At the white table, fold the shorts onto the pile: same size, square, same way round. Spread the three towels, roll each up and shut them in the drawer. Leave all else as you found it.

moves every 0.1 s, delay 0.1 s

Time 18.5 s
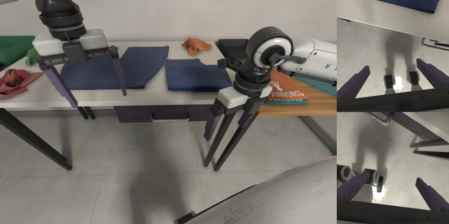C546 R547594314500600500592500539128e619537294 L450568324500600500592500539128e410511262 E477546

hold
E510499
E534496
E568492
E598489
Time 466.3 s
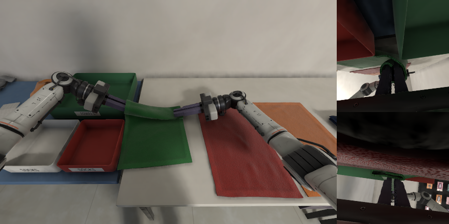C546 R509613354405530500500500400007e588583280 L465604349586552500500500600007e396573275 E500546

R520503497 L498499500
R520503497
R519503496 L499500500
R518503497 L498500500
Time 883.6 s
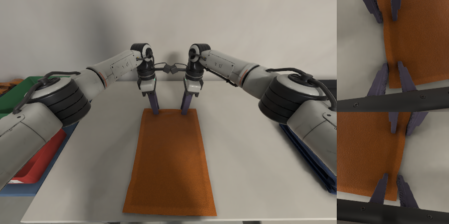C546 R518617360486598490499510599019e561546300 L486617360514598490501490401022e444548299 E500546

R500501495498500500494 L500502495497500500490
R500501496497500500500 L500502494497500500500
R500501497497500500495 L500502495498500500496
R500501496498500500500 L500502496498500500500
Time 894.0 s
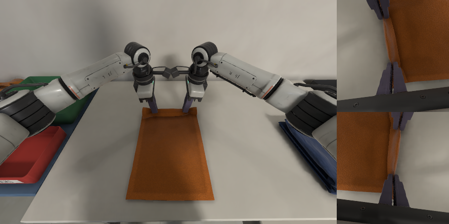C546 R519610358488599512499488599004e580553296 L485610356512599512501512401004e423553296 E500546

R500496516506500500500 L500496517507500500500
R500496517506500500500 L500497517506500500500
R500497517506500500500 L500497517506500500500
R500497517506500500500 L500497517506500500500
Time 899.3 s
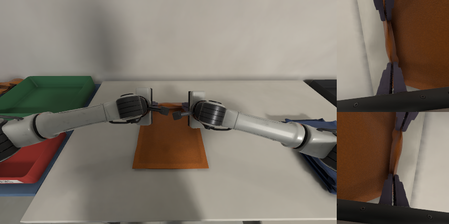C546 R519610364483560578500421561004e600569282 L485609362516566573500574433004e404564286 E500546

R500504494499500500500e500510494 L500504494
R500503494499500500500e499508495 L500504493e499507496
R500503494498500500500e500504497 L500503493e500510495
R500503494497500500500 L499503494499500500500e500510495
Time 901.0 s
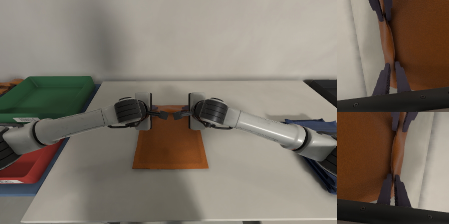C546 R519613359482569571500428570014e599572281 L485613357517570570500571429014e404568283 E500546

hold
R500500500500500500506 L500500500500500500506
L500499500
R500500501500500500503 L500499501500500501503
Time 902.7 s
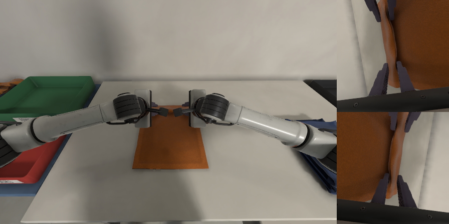C546 R519610358482571568499431572023e599570282 L485610357517571568500569427023e404567284 E500546

R500488503487500500500 L500488503487500500500
R499488504486500500513 L500488504486501500513
R499490507486500500500 L500490507486500500500
R500491510486500500510 L500492509487500500509
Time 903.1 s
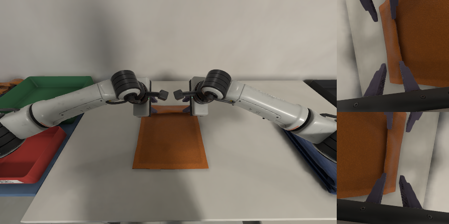C546 R519605359482584552499447585036e594562288 L485604358517584552501552415036e409560290 E500546

R500494511486500500500 L500495510487500500500
R500496509487500499512 L500496510487500500512
R500499507487500499500 L500500509487500501500
R501502505487501498512 L499503507487499502513
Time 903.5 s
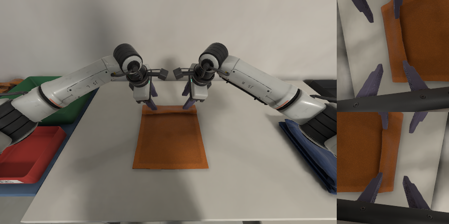C546 R519603363483592535499464593058e587558293 L485603362517592536501536407057e415556293 E500546

R501506503488501497500 L499506506487499503500
R501509502488501497506 L499509505487499503506
R502509501490501498500 L498509503490500502500
R502507501493500498500 L498507502493500502500
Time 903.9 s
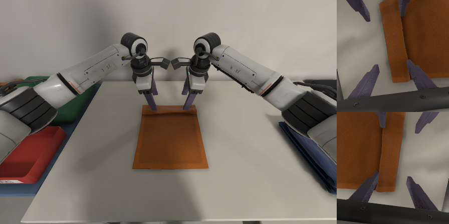C546 R519605365486598517499483599076e576553297 L485605364514598516501516401076e427551297 E500546

R501504500 L499504501
R500502500499500499500
L499501500
hold
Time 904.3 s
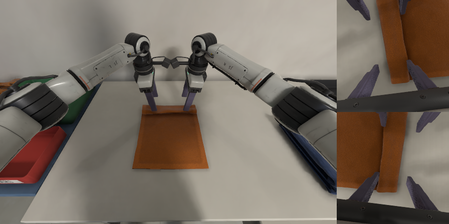C546 R520607365488599510499490599076e571552298 L485607365512599510500510401076e432550298 E500546

hold
hold
R500503499499501500504 L500503498498500500508
R500506498497501500500 L500506496496500500500
R500510498495500499500 L500509495495500501500
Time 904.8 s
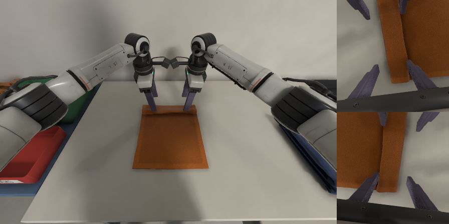C546 R520608365488599509500491600076e570552298 L485608364512599508501508400077e433551298 E500546

R500512498494500499500 L500512496495500502500
R500513499495500500500 L500513497495500501500
R500513499497500500500 L500513498
R500511499 L500510499498500500500
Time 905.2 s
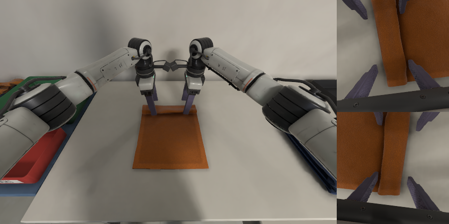C546 R520612364489599502499498600080e566552299 L485612363511599502500502400084e437551299 E500546

R500508500 L500507500
L501504501
R500501500499500500500
hold
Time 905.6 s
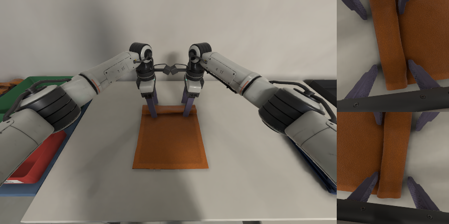C546 R520616364489599501500499600080e565553298 L485616362511599500500500400084e438552298 E500546

hold
R500500500500500500495 L499500500500499501494
R500500500500500500488 L499500500500499501487
R500500501 L500499501
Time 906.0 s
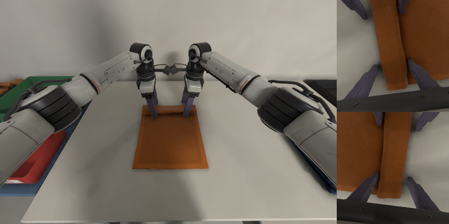C546 R520616364489599500500500600080e564553299 L485616362510599500501500400084e438552298 E500546

R500500502500500499481 L500499502500500500491
R500500503 L500500504
R500500504500500500493 L500500504500500500492
R500500504 L500500504
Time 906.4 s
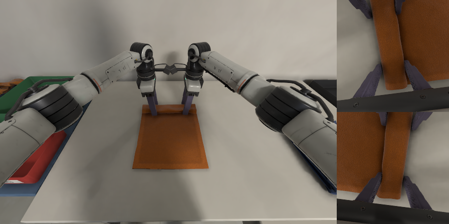C546 R520616365490599500499500600061e562552299 L484616363510599500501500400063e440551299 E500546

R500500504501500500492 L500500504500500500492
R500500504 L500500505
R500500504500500500495 L500500505501501500495
R500500504 L500500504
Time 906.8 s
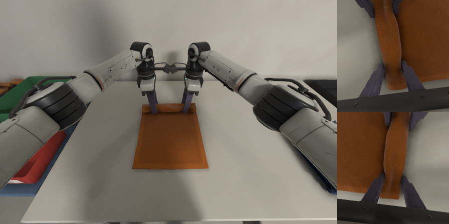C546 R520616366490599500499499600046e561551299 L484616365510599500501499400047e443550299 E500546

R500500504 L499500504500500500500
R500500504 L500500504
R500500503 L501500504
R500500502
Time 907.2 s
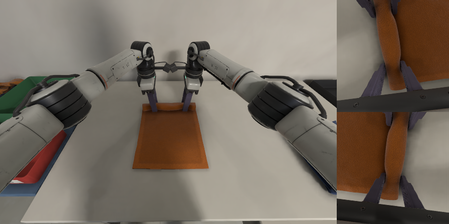C546 R520616368490599500499500600041e557550299 L484616367510599500501500400042e446549299 E500546

hold
hold
hold
R500500500500500500511 L500501500500500500510
R500500500500500500517 L501501500500500500516
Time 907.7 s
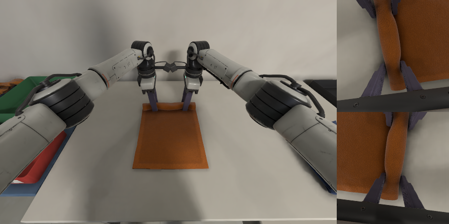C546 R520616368490599500499500600041e556549299 L484616368510599500501500400042e447548299 E500546

R500500498 L501500498
R500500496 L500500496
R500500495 L499500495
R500500494 L499500494
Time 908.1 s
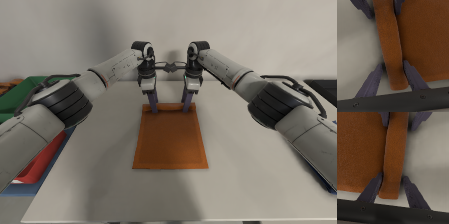C546 R520616368490599500499500600058e558550299 L485616367510599500501500400058e445549299 E500546

R500499492 L500499493
R500498491 L500498492
R500496491 L501497491
R500496491 L500496491
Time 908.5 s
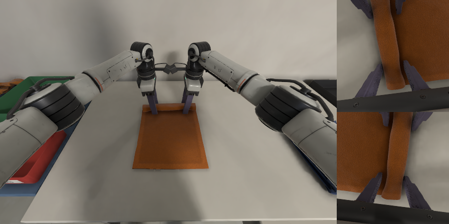C546 R520615364490599500499500600058e563552299 L485615364510599500501500400058e440551299 E500546

R500496491 L500495491
R500496491 L500495491
R500496491 L499496490
R500497491 L500497490
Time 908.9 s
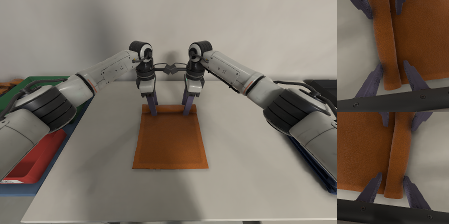C546 R520613361490599500499499600058e568553298 L485613360510599500501500400058e435552298 E500546

R500498491 L500498491
R500499490 L500499491
R500499490 L500500490
R500500490 L500500490
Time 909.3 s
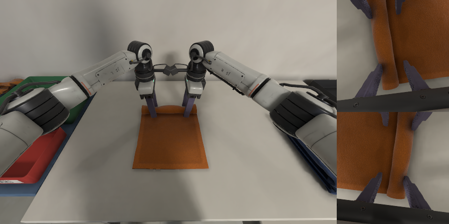C546 R520612357490599500499499600058e572555297 L485612356510599500501500400058e431553298 E500546

R500500490 L500499490
R500500491 L500499491
R500499493 L501500492
R500500494 L501501494
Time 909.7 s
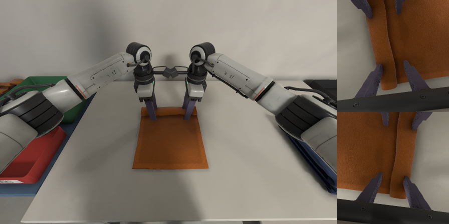C546 R520612352490599500500499600058e576556296 L485612352510599500501500400058e427555297 E500546

hold
hold
hold
R500500498 L500500498
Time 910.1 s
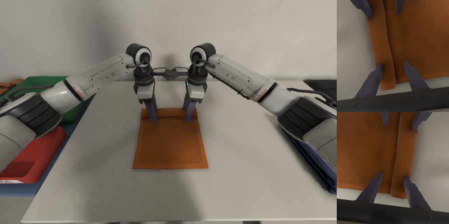C546 R520612351490599500499500600058e577557296 L485612350510599500501500400058e426555296 E500546

R500500495500500500503 L500500496500500500503
R500500492 L499500494
R500500491499500500505 L499499493500500500505
R500500491 L500499492
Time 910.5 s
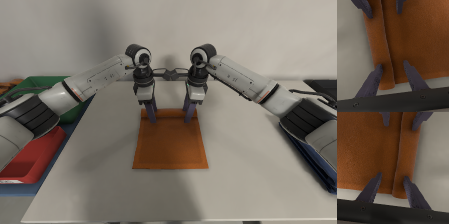C546 R520612348490599500499500600063e578558295 L485612348510599500501500400058e425556296 E500546

R500500491 L500500492500500500506
R500500490 L500500492
R500500490500500500505 L500500492500500500503
R500500490 L500500491
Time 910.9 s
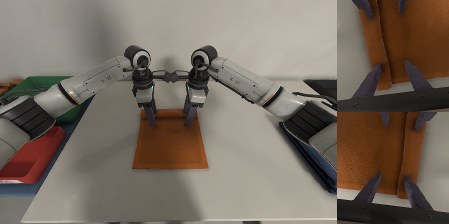C546 R520612344490599500499500600068e581559294 L485612344510599501501501400068e422557295 E500546

R500500491 L500500491
R500499491 L500499492
R500499491500500500504 L500499493499500500504
R500500492 L500500494
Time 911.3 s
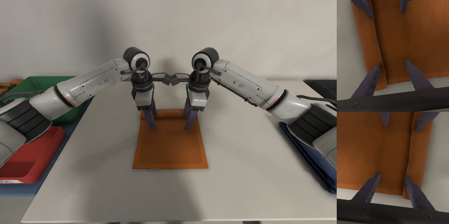C546 R520612340490599500500500600072e583560294 L485612341510599501501500400072e420557294 E500546

R500500495 L500500495
R500500497
R500500499
hold
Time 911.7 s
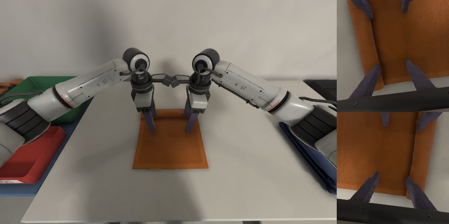C546 R520612338490599500500500600072e585560293 L485612339510599500501500400072e419558294 E500546

hold
R500493501500500500504 L500500500500500500504
R500488503
R499490508498500501500
R499495515497500502500
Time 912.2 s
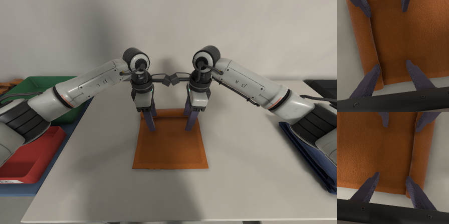C546 R520609339490599500500500600072e584559293 L485612339510599500501500400076e419558294 E500546

R498498522497500502500
R498499527497500502500 L500499500
R498500528497500501500 L500493501
R498502525498500501500 L500488503
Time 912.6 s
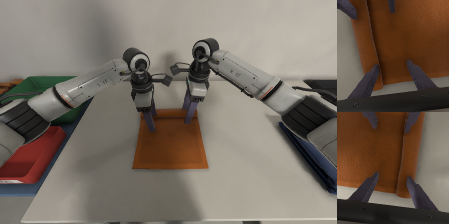C546 R519608348487599495499505600076e577556296 L485612339510599500501500400076e419558294 E500546

R499510517 L501490508499500499500
R501518510 L502496513498501498500
R500519504 L502499521497501498500
R500514500 L502499526497500498500
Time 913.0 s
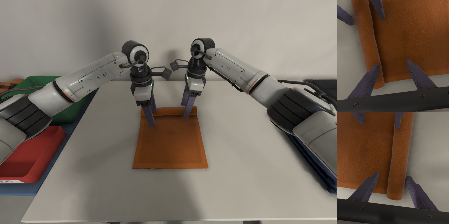C546 R519612355486599492499508600076e569554298 L485608343512599498500498400076e421555295 E500546

R500507499 L502500525497500498500
L502502522498500499500
L501510516
L500518509
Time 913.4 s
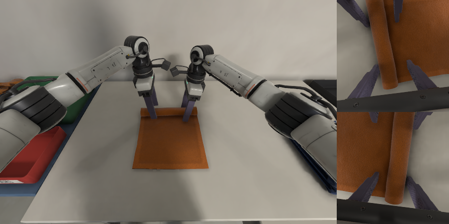C546 R519616355486599493499507600076e569555298 L486608353514599493500493400076e432551298 E500546

L500519503
L500514500
R500500500
L500502500
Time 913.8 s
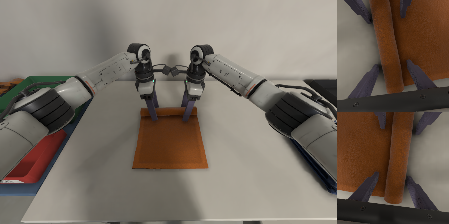C546 R519616355486599493499507600076e569555298 L486616355514599493500493400076e434554298 E500546

hold
hold
R500500499 L499499497
R500500498 L499499494499499500500
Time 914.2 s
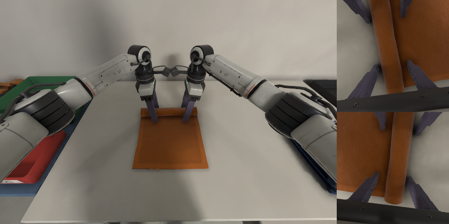C546 R519616355486599493499507600076e569555298 L486616355514599494500494400076e434554298 E500546

R500499496 L499499492
R500498494 L500498491
R500496492 L500496491
R500495491 L500495491
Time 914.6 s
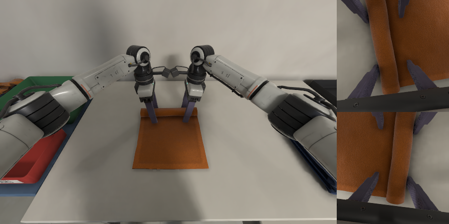C546 R519615353486599493499507600076e571556297 L485615352514599493501493400076e431555297 E500546

R500494491 L500494491
R500494492 L500494492
R500494492 L500494492
R501494491 L500494491
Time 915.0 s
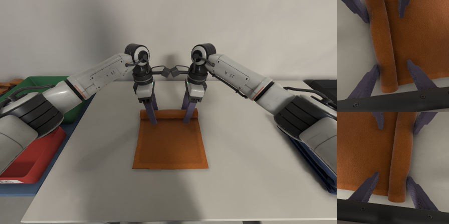C546 R519612350486599493499507600076e575557297 L486612348514599493501493400076e427555297 E500546

R500495490 L500495491
R499496490 L500496491
R500498490 L500498490
R500499490 L500498490
